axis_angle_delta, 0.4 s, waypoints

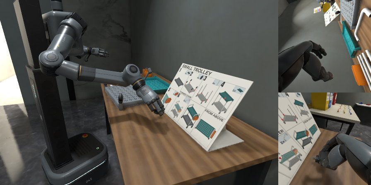R 202 -703 87, 44 -22 -87, -44 -90 1, 24, tips 16 28 123, 25 62 125, 6 75 124, -13 42 57. L 469 163 245, 90 -31 -31, 22 93 -28, 61, tips 17 -8 123, 27 -85 125, 6 -86 125, -13 -40 66. Base. Camera -319 -1105 413, 65 68 -35, 72 -69 0

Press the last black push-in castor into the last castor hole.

right position: 2.6 8.0 1.8; rotation: -0.46 0.62 0.64 17.1; gripper: 1.0; thumb: 0.6 3.1 -1.2; index: -0.2 -2.0 -0.8; middle: 0.0 -1.4 -0.5; ring: 0.0 0.1 0.0
left position: 0.0 0.0 0.0; rotation: 0.81 0.57 0.12 0.6; gripper: 6.2; thumb: 0.0 0.0 0.0; index: 0.0 0.1 0.0; middle: 0.0 0.0 0.0; ring: 0.0 0.0 0.0
base: 0.0 0.0 0.0
